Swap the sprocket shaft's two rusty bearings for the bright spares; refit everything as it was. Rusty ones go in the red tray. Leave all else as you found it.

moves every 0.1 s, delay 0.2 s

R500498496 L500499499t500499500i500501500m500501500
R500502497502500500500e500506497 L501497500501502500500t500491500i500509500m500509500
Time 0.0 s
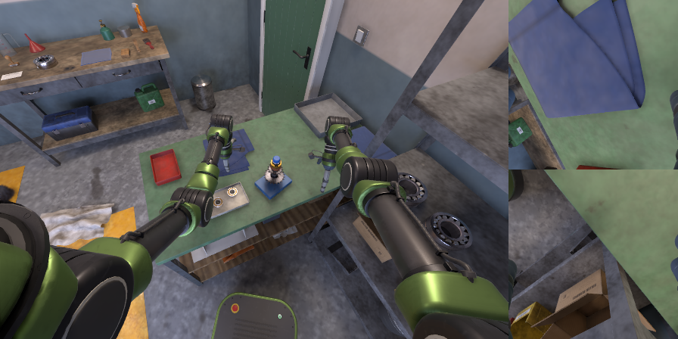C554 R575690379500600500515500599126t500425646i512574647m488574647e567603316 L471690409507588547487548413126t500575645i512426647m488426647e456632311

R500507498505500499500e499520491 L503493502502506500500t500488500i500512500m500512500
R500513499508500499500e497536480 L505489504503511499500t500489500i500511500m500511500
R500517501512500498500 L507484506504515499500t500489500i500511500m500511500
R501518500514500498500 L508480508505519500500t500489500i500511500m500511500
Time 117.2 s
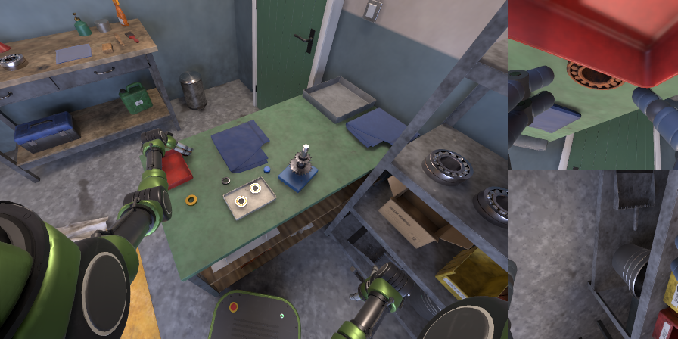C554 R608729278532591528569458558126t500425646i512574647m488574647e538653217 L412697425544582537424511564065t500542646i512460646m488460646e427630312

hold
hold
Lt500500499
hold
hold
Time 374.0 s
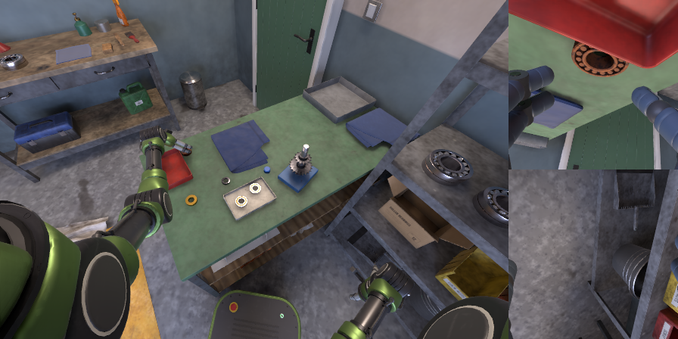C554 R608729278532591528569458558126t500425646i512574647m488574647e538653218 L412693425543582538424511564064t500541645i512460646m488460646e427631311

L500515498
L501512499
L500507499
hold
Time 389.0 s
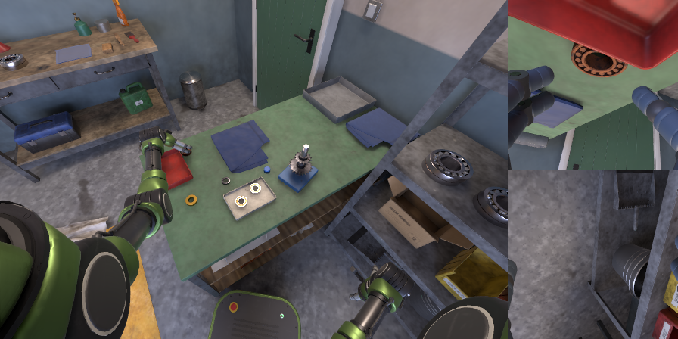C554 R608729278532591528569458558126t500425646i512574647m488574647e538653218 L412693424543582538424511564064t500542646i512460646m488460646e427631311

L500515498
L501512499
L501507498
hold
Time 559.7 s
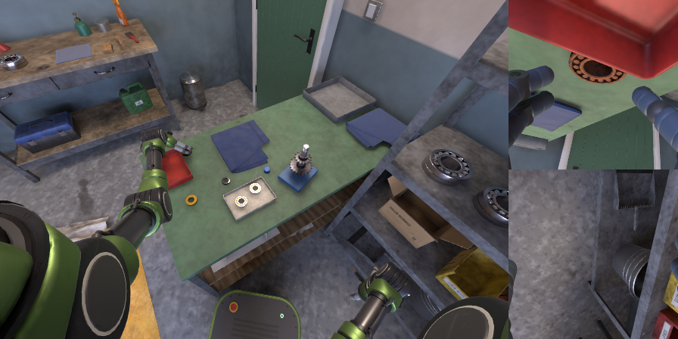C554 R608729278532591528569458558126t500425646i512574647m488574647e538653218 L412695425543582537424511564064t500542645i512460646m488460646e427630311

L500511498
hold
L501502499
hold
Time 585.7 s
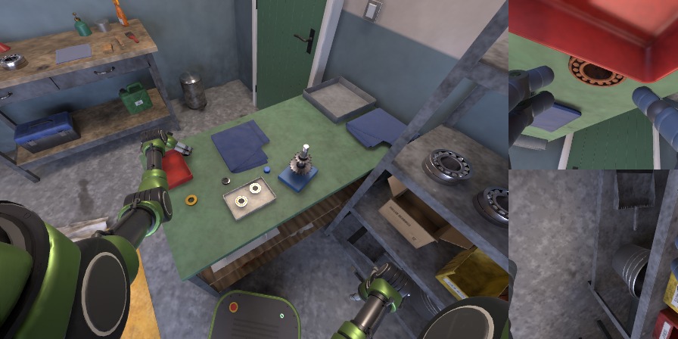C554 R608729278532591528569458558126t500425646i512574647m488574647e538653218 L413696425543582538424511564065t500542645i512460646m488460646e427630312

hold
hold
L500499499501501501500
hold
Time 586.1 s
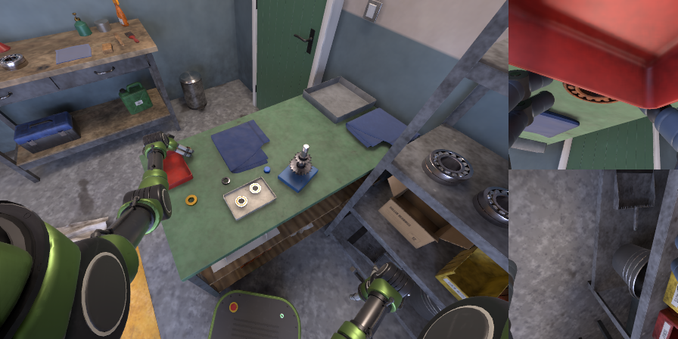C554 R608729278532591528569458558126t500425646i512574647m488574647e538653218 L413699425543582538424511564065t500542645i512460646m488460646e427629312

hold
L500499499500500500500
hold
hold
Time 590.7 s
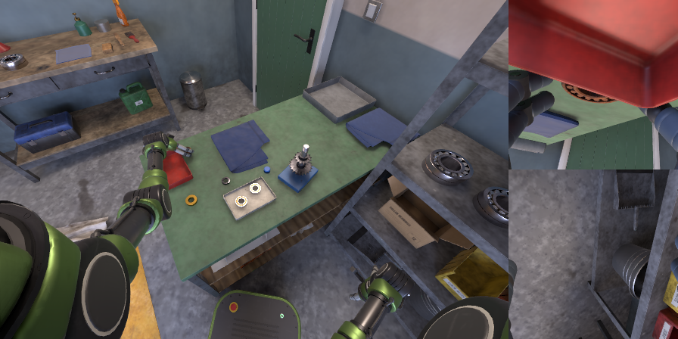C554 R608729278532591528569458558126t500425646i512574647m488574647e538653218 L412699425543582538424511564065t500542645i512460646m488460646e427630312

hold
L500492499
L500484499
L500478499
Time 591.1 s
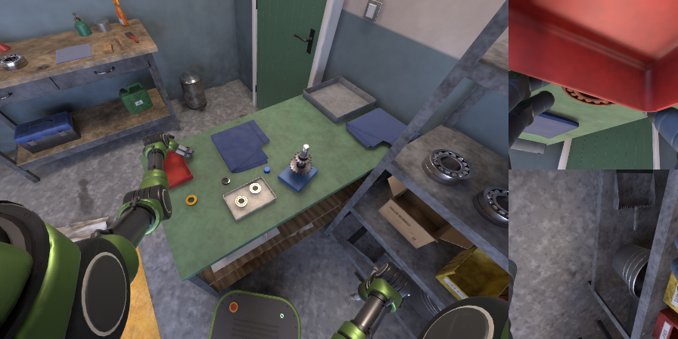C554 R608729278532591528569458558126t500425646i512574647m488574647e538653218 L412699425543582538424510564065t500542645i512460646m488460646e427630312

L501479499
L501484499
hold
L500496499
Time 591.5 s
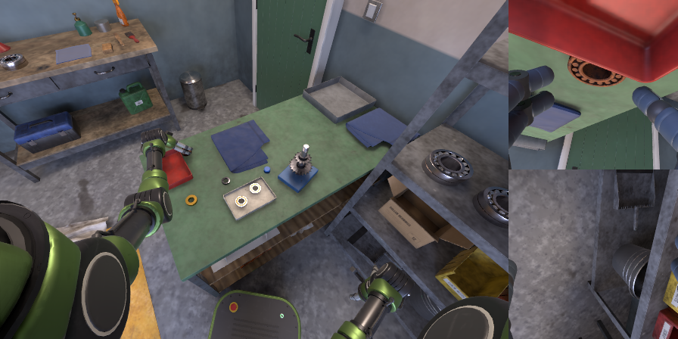C554 R608729278532591528569458558126t500425646i512574647m488574647e538653218 L412692425543582538424510564065t500542645i512460646m488460646e428631311

hold
hold
L501504499
L501510499
L501514499
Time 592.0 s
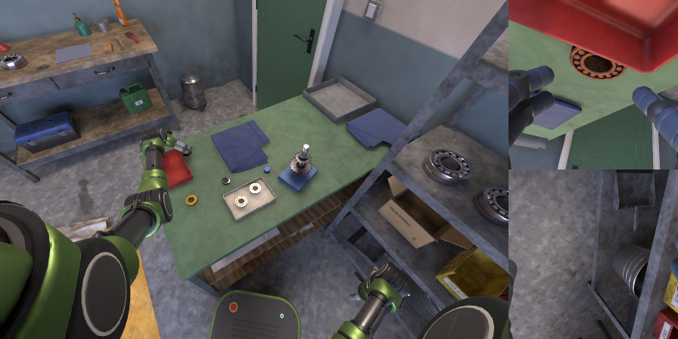C554 R608729278532591528569458558126t500425646i512574647m488574647e538653218 L412692425543582538424511564065t500542645i512460646m488460646e428631311

L501515499
L500513499
L500511498
hold
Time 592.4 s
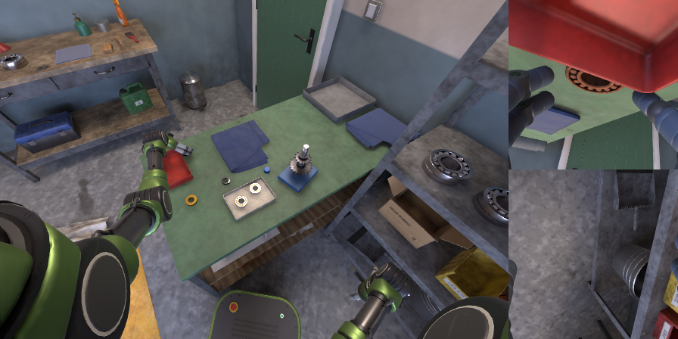C554 R608729278532591528569458558126t500425646i512574647m488574647e538653218 L412697425543582538424511564065t500542645i512460646m488460646e427630312

L501503498
L501500499
hold
hold
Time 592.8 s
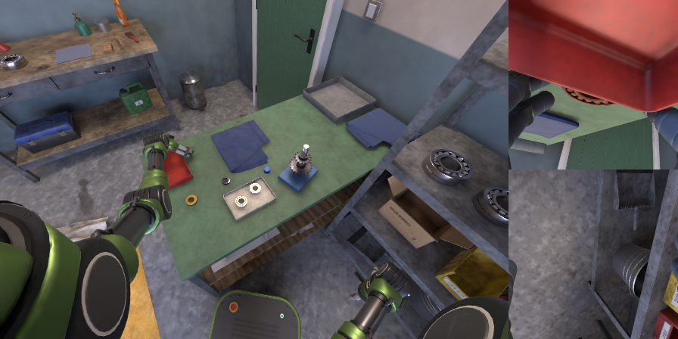C554 R608729278532591528569458558126t500425646i512574647m488574647e538653218 L412699425543582538424510564065t500542645i512460646m488460646e427630312

L501491499
L501484499
L500479499
L500479499
L500484499
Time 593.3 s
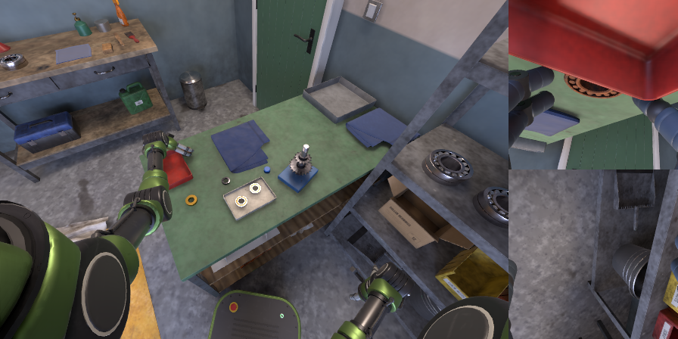C554 R608729278532591528569458558126t500425646i512574647m488574647e538653217 L413695425543582538424510564065t500542645i512460646m488460646e428631311

hold
hold
hold
hold
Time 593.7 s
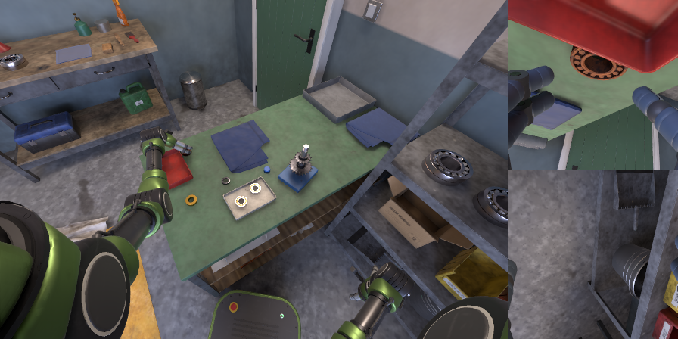C554 R608729278532591528569458558126t500425646i512574647m488574647e538653218 L412692425543582538424511564065t500542645i512460646m488460646e428631311

L500504498
L500510498500501499500
L500515498
L500515499
L500513499
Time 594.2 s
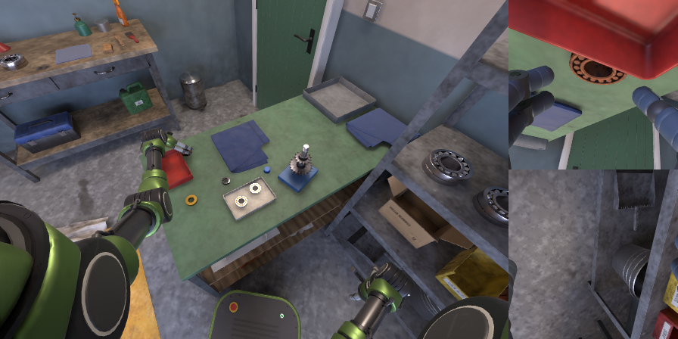C554 R608729278532591528569458558126t500425646i512574647m488574647e538653218 L412694425544582538424511564065t500542645i512460646m488460646e427631311

L500510499
L500506499
hold
hold
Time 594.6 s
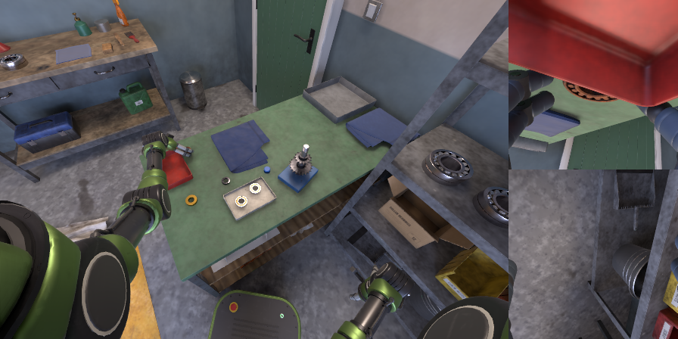C554 R608729278532591528569458558126t500425646i512574647m488574647e538653218 L412699425544582537424511564065t500542645i512460646m488460646e427629312

hold
L501492499
L501484499
L501479499
L501479498
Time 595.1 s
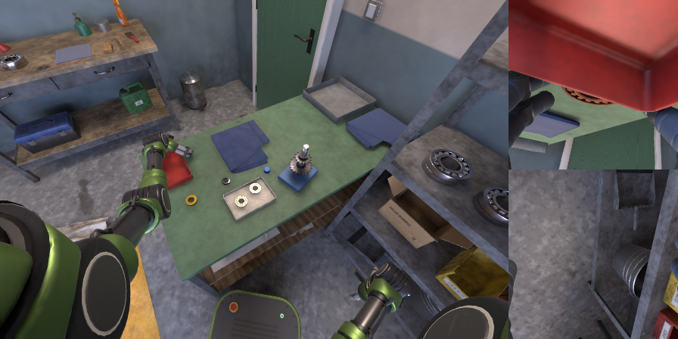C554 R608729278532591528569458558126t500425646i512574647m488574647e538653218 L412698425544582537424511564065t500542645i512460646m488460646e427630312

L501485498
hold
hold
L500498499
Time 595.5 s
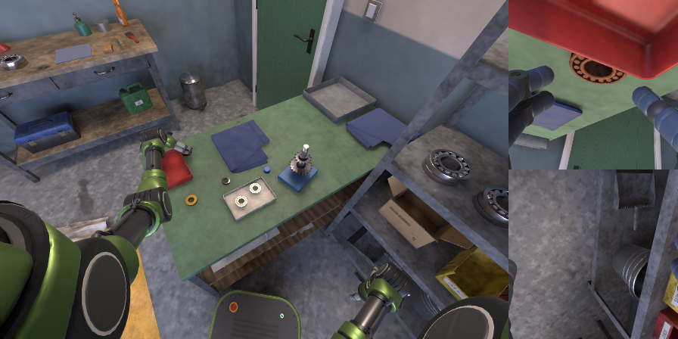C554 R608729278532591528569458558126t500425646i512574647m488574647e538653218 L412692425544582537424511564065t500542645i512460646m488460646e427631311

hold
hold
L500504499
L500510499
L500514499
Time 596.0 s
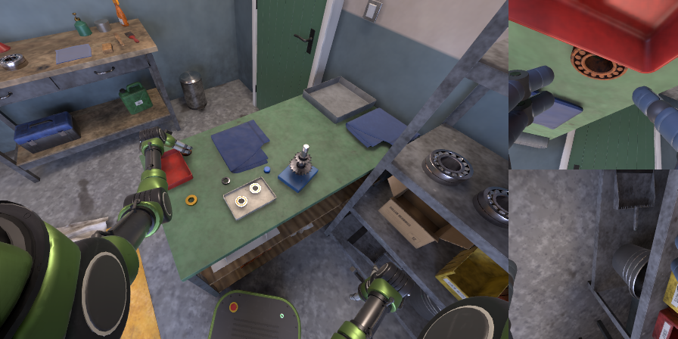C554 R608729278532591528569458558126t500425646i512574647m488574647e538653218 L412692425544582537424511564065t500542645i512460646m488460646e427631311

L500515499501500501500
L501513499
L501511499
hold
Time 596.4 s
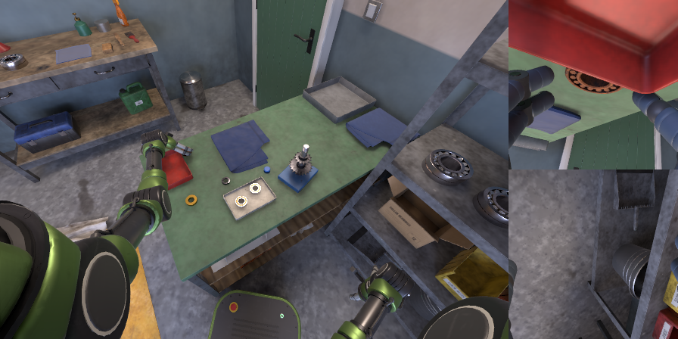C554 R608729278532591528569458558126t500425646i512574647m488574647e538653217 L412698425544582538424511564065t500542645i512460646m488460646e427630312

hold
hold
L500499499
hold
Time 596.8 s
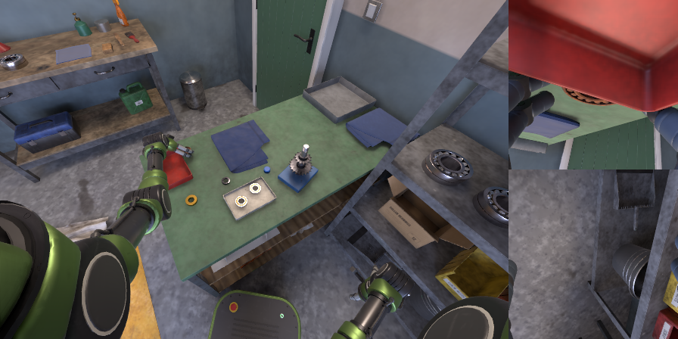C554 R608729278532591528569458558126t500425646i512574647m488574647e538653218 L412699425543582538424510564065t500542645i512460646m488460646e427630312

hold
L500491498
L501484498
L501479499
L501480498
L501485499
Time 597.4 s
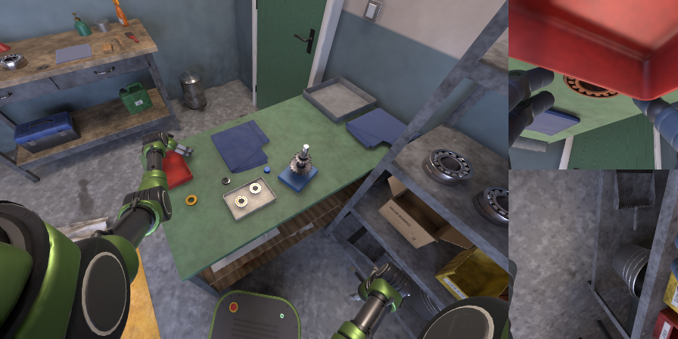C554 R608729278532591528569458558126t500425646i512574647m488574647e538653217 L412695424543582538424510564065t500542645i512460646m488460646e427631311

L500491499
hold
hold
hold
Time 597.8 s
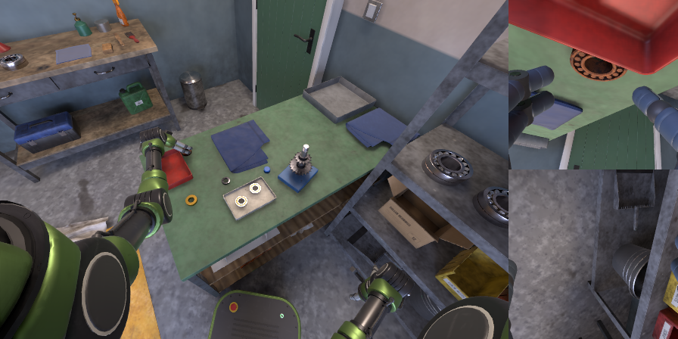C554 R608729278532591528569458558126t500425646i512574647m488574647e538653218 L412692425543582538424510564065t500542645i512460646m488460646e427631310

hold
L501504499
L501510499499499500500
L501514499
L501515499
L501513499
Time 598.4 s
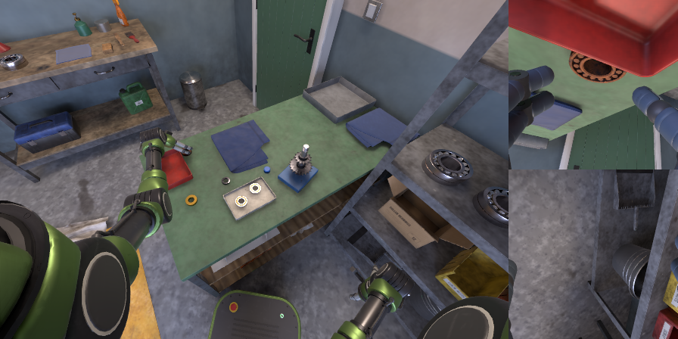C554 R608729278532591528569458558126t500425646i512574647m488574647e538653218 L412694425543582538424511564065t500542645i512460646m488460646e427631311

L501510499
L500506499
hold
L500500499
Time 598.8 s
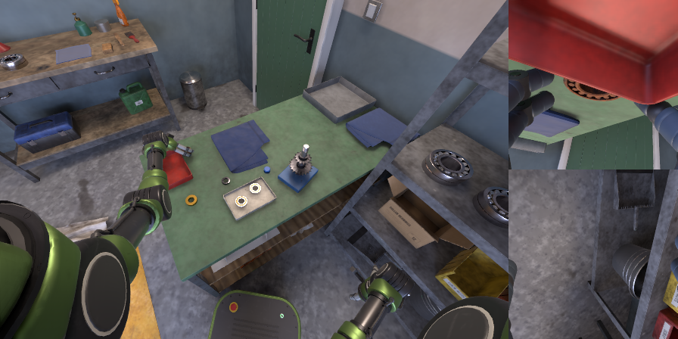C554 R608729278532591528569458558126t500425646i512574647m488574647e538653218 L412699425543582537424511564065t500542645i512460646m488460646e427630312

hold
hold
L501492499
L501484499
L501479499
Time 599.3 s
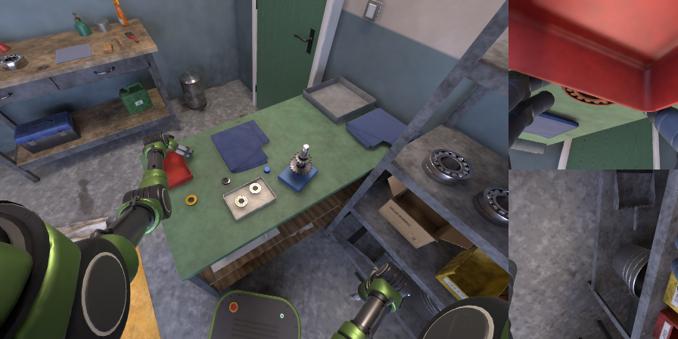C554 R608729278532591528569458558126t500425646i512574647m488574647e538653218 L412698425543582538424511564065t500542645i512460646m488460646e427629312

L500479498
L500485498
hold
hold
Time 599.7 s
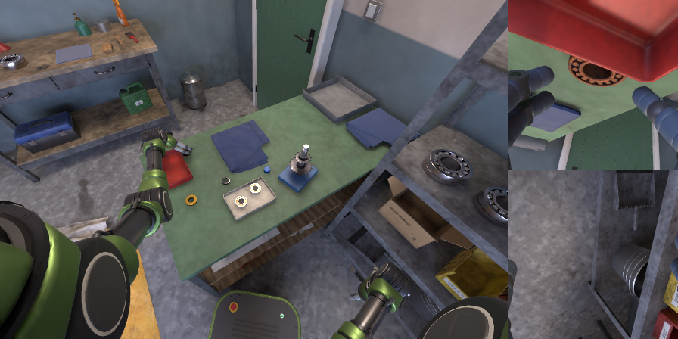C554 R608729278532591528569458558126t500425646i512574647m488574647e538653218 L412692425543582538424511564065t500542645i512460646m488460646e427631311

hold
L501504499
L502510499
L502514499
L501514499
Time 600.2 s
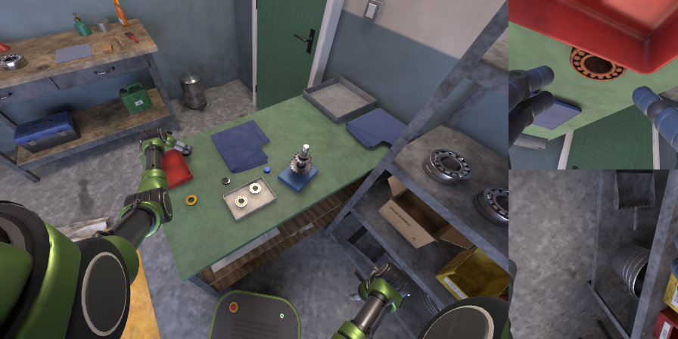C554 R608729278532591528569458558126t500425646i512574647m488574647e538653218 L412693425543582538424511564065t500542645i512460646m488460646e427631311

L500513499
L500510499
L500506499
L501502499
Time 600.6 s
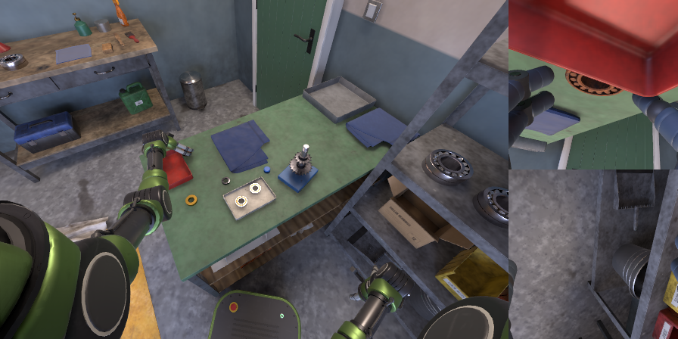C554 R608729278532591528569458558126t500425646i512574647m488574647e538653218 L412698425543582537424511564065t500542645i512460646m488460646e427630312

L501500499
hold
hold
L500492499
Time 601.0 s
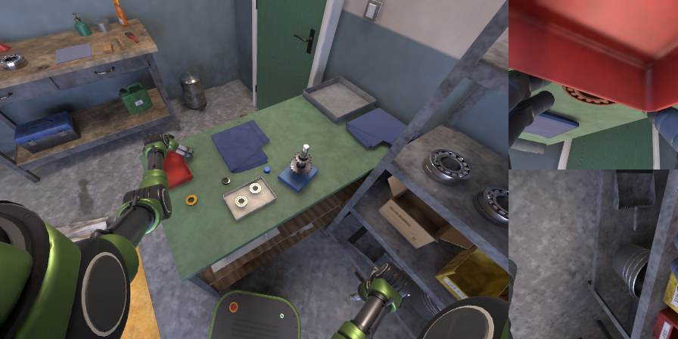C554 R608729278532591528569458558126t500425646i512574647m488574647e538653218 L413699425543582538424511564065t500542645i512460646m488460646e427629312

L500484499
L500479499
L501479499
L501485498
L501491499
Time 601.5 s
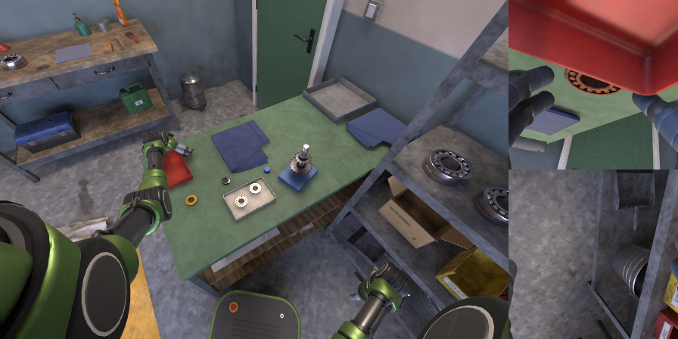C554 R608729278532591528569458558126t500425646i512574647m488574647e538653217 L412695425543582538424511564065t500542645i512460646m488460646e428631311

hold
hold
hold
hold
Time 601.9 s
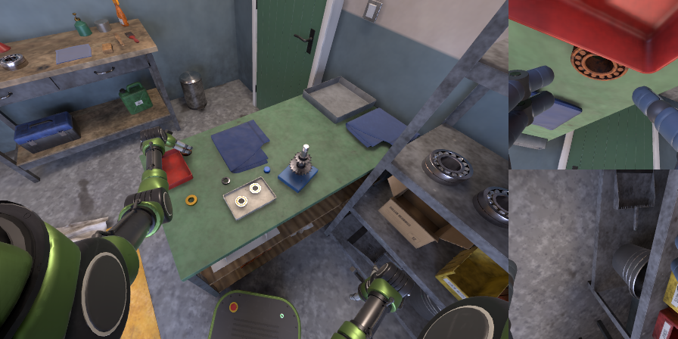C554 R608729278532591528569458558126t500425646i512574647m488574647e538653218 L413692425543582538424511564065t500542645i512460646m488460646e428631311

L500504498
L500510498501501500500
L500514498
L500515499
L500513499
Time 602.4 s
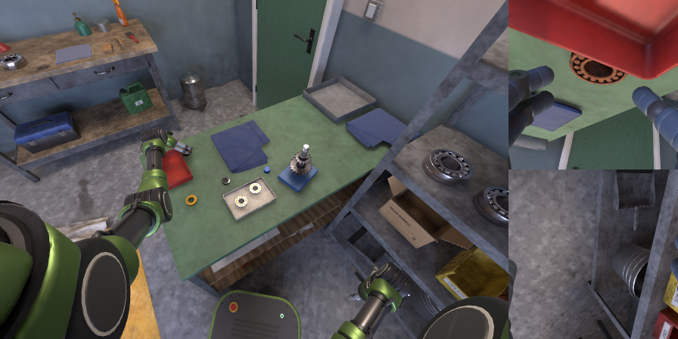C554 R608729278532591528569458558126t500425646i512574647m488574647e538653218 L412695425543582538424511564065t500542645i512460646m488460646e427631311

L500511499
hold
hold
hold
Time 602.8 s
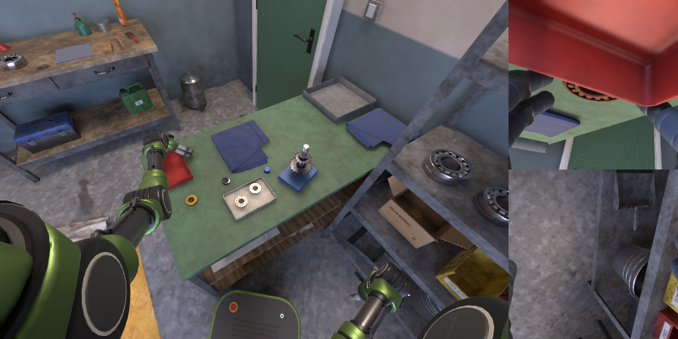C554 R608729278532591528569458558126t500425646i512574647m488574647e538653218 L412699425544582538424511564065t500542645i512460646m488460646e427630312

hold
L500492499
L500484499
L500479498
L501479498
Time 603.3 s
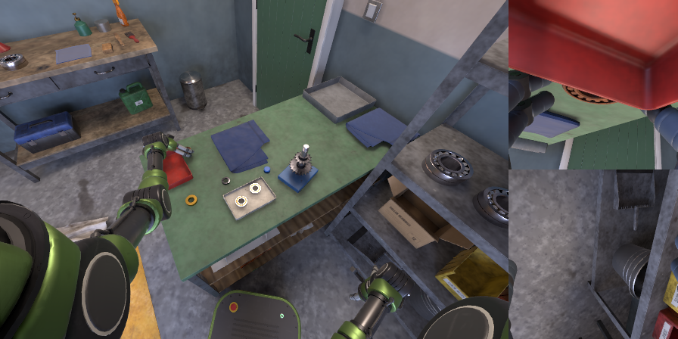C554 R608729278532591528569458558126t500425646i512574647m488574647e538653217 L412696425543582538424510564065t500542645i512460646m488460646e427630312

L501485498
hold
hold
hold
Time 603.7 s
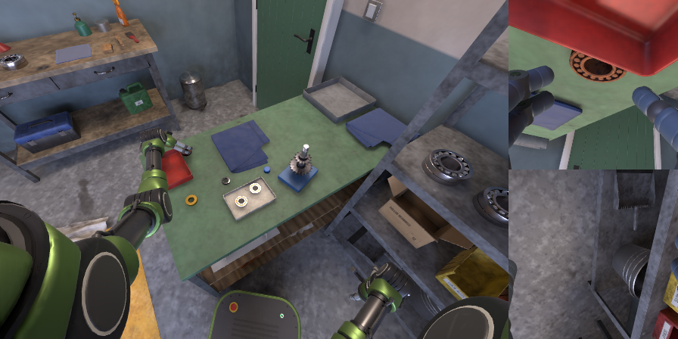C554 R608729278532591528569458558126t500425646i512574647m488574647e538653218 L412692425543582538424510564065t500542645i512460646m488460646e427631311

hold
L501504499
L501510499500499500500
L501514499
L501515499
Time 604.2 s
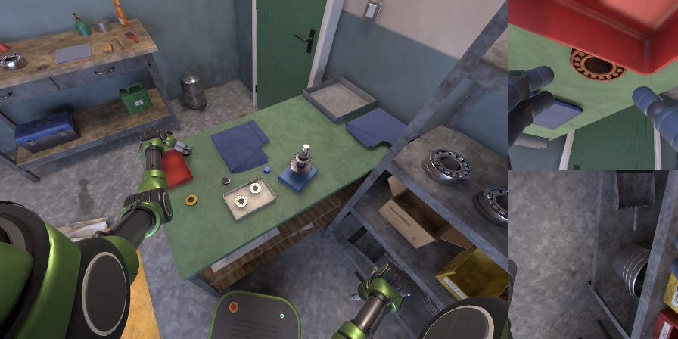C554 R608729278532591528569458558126t500425646i512574647m488574647e538653218 L412694425543582538424511564065t500542645i512460646m488460646e427631311

L500513499500500500500
L500510499
L500506499
hold
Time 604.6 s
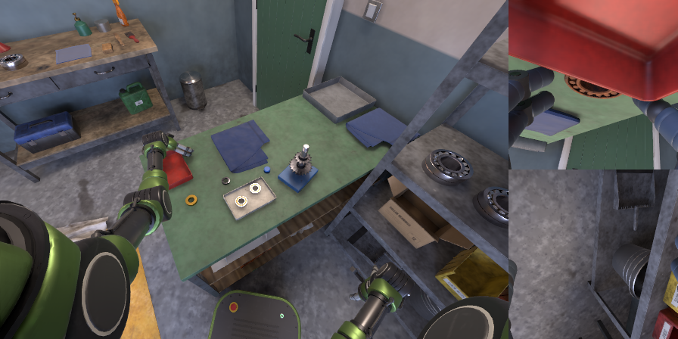C554 R608729278532591528569458558126t500425646i512574647m488574647e538653218 L412698425543582538424511564065t500542645i512460646m488460646e427630312

hold
hold
L501492499
L501484499
L501479499
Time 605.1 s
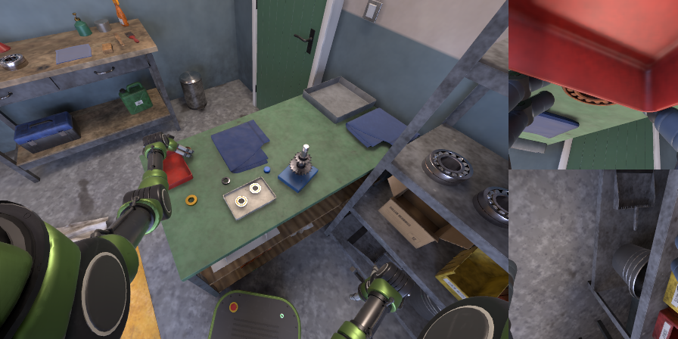C554 R608729278532591528569458558126t500425646i512574647m488574647e538653218 L412699425543582538424511564065t500542645i512460646m488460646e427630312

L501479498
L501485498
L500491499
hold
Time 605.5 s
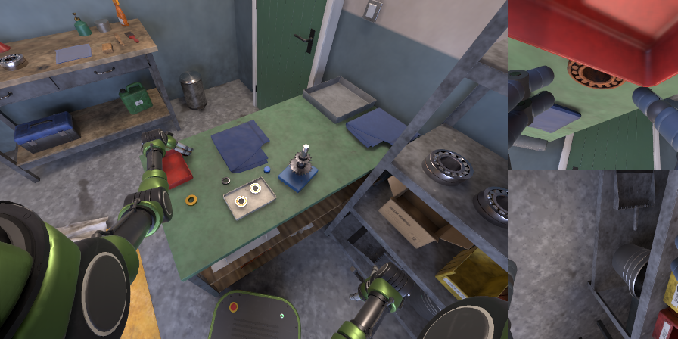C554 R608729278532591528569458558126t500425646i512574647m488574647e538653218 L413693425543582538424511564065t500542645i512460646m488460646e428631311

hold
hold
hold
L500504499
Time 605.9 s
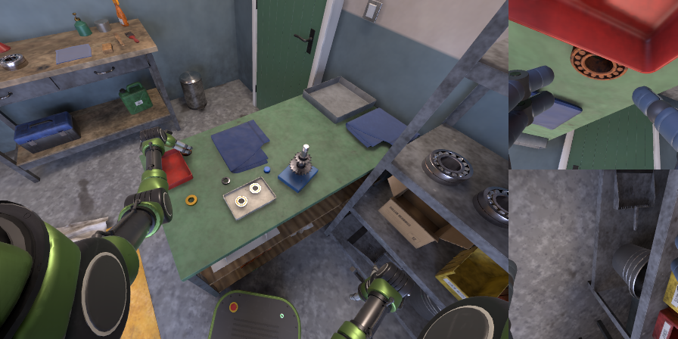C554 R608729278532591528569458558126t500425646i512574647m488574647e538653218 L412692425543582538424511564065t500542645i512460646m488460646e428631311

L500510498
L500514498
L500515498
L500513499
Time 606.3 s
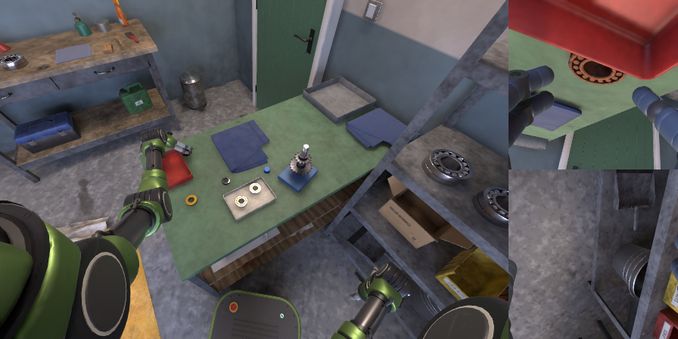C554 R608729278532591528569458558126t500425646i512574647m488574647e538653218 L412695425543582538424511564065t500542645i512460646m488460646e427631311

L500510499
L500506499
hold
hold
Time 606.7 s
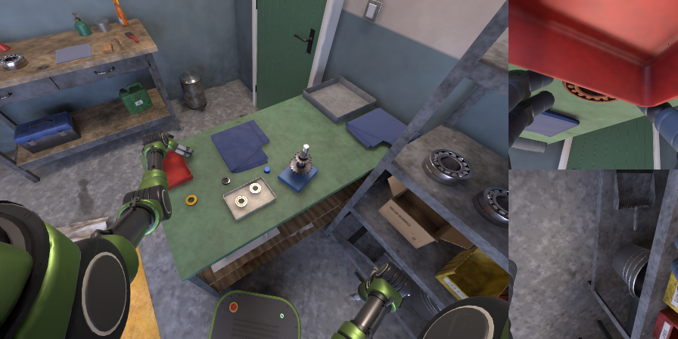C554 R608729278532591528569458558126t500425646i512574647m488574647e538653218 L412699425543582538424511564065t500542645i512460646m488460646e427630312

hold
L501492499
L501484499
L501479499
L501479498
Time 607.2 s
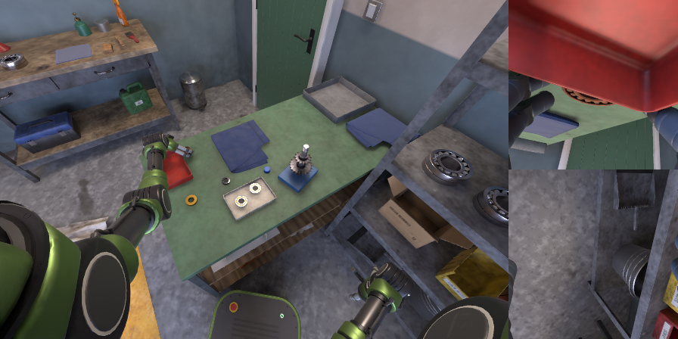C554 R608729278532591528569458558126t500425646i512574647m488574647e538653218 L412698425543582538424511564065t500542645i512460646m488460646e427630312

L501485498
hold
hold
hold
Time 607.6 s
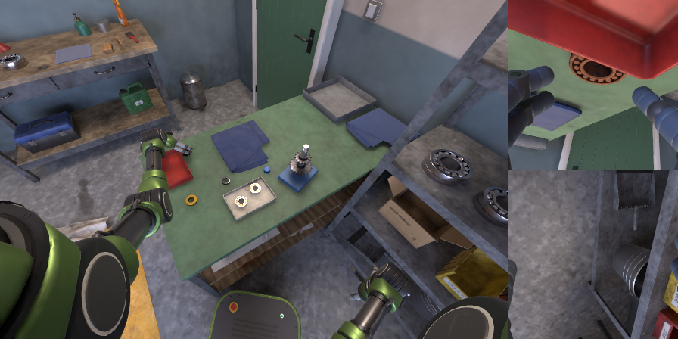C554 R608729278532591528569458558126t500425646i512574647m488574647e538653218 L412692424543582538424511564065t500542645i512460646m488460646e427631310

hold
L500504500
L501510500
L501514499
L501515499
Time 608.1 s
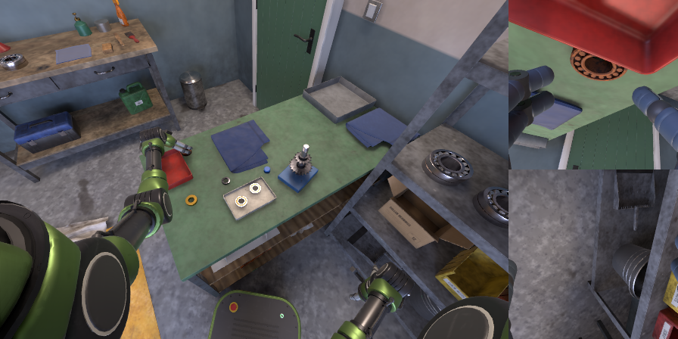C554 R608729278532591528569458558126t500425646i512574647m488574647e538653218 L412693425543582538424511564065t500542645i512460646m488460646e427631311

L501513499
L501510499
hold
hold
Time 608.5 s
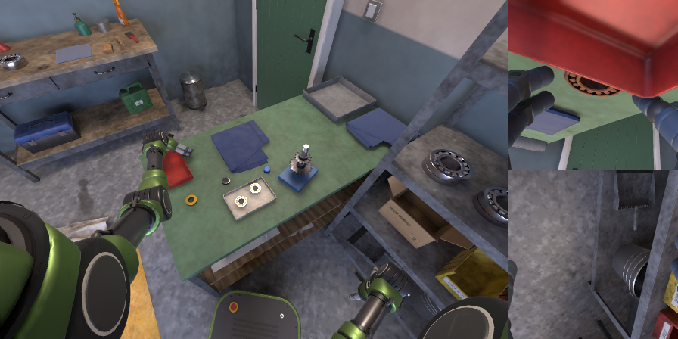C554 R608729278532591528569458558126t500425646i512574647m488574647e538653218 L412698425543582538424511564065t500542645i512460646m488460646e427630312

L500500499
hold
hold
hold
L500492499
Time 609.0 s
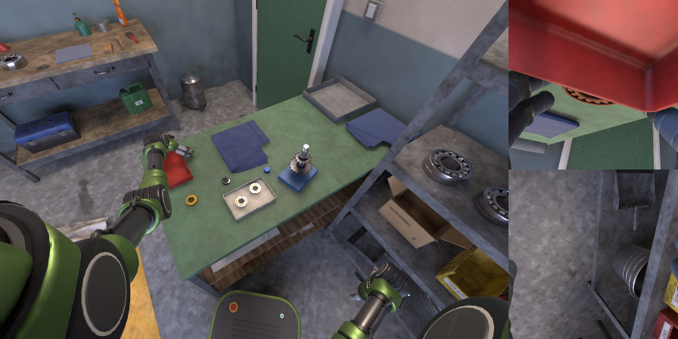C554 R608729278532591528569458558126t500425646i512574647m488574647e538653218 L412699425543582538424511564065t500542645i512460646m488460646e427629312

L500484499
L500479499
L501479498
L501485498
hold
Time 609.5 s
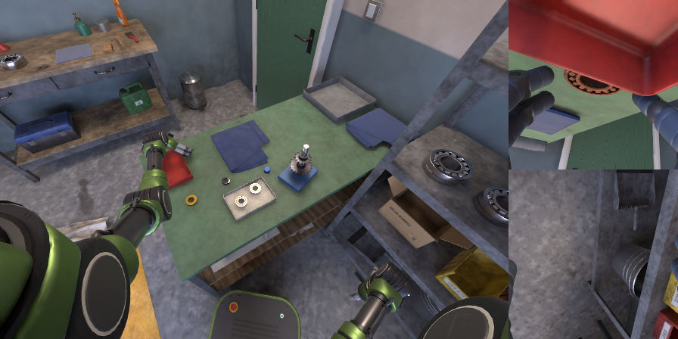C554 R608729278532591528569458558126t500425646i512574647m488574647e538653218 L412694425543582538424511564065t500542645i512460646m488460646e427631311

hold
hold
hold
L500504499
